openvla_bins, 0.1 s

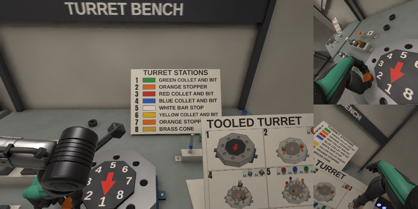R 395 -2 315, -1 62 78, -1 -78 62, 96, tips 15 -12 123, 21 106 124, 4 106 125, -13 107 122, -28 104 102. L -195 217 344, 0 90 44, 88 21 -43, 23, tips 15 -27 124, 24 -65 125, 7 -66 125, -10 -43 56, -22 -42 51. Base. Head -1 15. Camera 442, 0 -90 -44

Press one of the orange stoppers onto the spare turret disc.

128 128 128 128 128 128 255 128 128 128 128 128 128 128 128 128 128 128 128 128 128 128 128 129 129 128 128 128 22 128 128 128 128 128 128 128 128 128 128 128 128 128 128 128 128 128 128 128 128
